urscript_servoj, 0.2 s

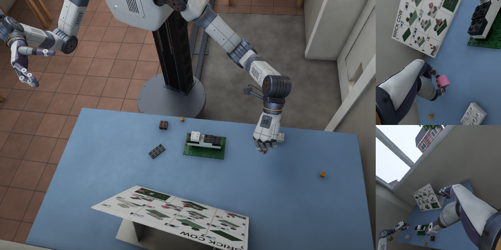R joints 36 18 -8 112 75 -72 60, 538 -48 341, -19 96 -19, 98 19 -3, 96, tips 15 -12 123, 21 106 124, 4 106 125, -13 107 122, -28 104 102. L joints -12 42 56 93 54 -76 -52, 363 702 87, 9 34 -94, -99 12 -5, 14, tips 15 -26 124, 15 -67 125, 7 -44 63, -10 -41 57, -21 -41 52. Torso joints 615. Base. Camera 838 742 1002, -40 -31 -86, -48 87 -9
servoj([0.6265, 0.3092, -0.1322, 1.9489, 1.3112, -1.2541, 1.0408]) # right
rq_move(0) # right
set_thumb([0.015, -0.012, 0.123]) # right
set_index([0.021, 0.106, 0.124]) # right
set_middle([0.004, 0.106, 0.125]) # right
set_ring([-0.013, 0.107, 0.122]) # right
set_little([-0.028, 0.104, 0.102]) # right
servoj([-0.2110, 0.7266, 0.9742, 1.6307, 0.9495, -1.3335, -0.9053]) # left
rq_move(217) # left
set_thumb([0.015, -0.026, 0.124]) # left
set_index([0.015, -0.067, 0.125]) # left
set_middle([0.007, -0.044, 0.063]) # left
set_ring([-0.010, -0.041, 0.057]) # left
set_little([-0.021, -0.041, 0.052]) # left
set_torso([0.615])
set_base([0.000, 0.000, 0.0000])

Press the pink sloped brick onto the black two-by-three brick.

servoj([-0.2096, 0.6607, 0.8997, 1.8349, 0.8077, -1.3650, -0.6743]) # left
rq_move(254) # left
set_thumb([0.016, -0.044, 0.119]) # left
set_index([0.018, -0.050, 0.120]) # left
set_middle([0.007, -0.045, 0.063]) # left
set_ring([-0.011, -0.042, 0.056]) # left
set_base([0.000, 0.000, 0.0001])
